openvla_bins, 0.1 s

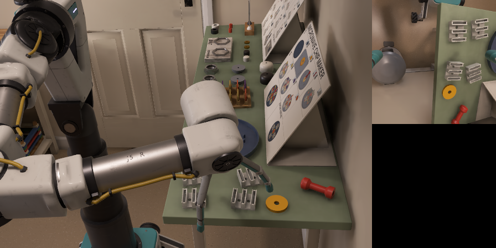R 81 141 916, 16 56 81, 53 -74 41, 175, tips 0 -96 200, 83 48 200, -83 48 200. Base. Camera 1680, -9 -82 -57

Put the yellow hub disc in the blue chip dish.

136 125 139 126 124 127 255 128 128 128 128 128 128 128 128 128 128 128 128
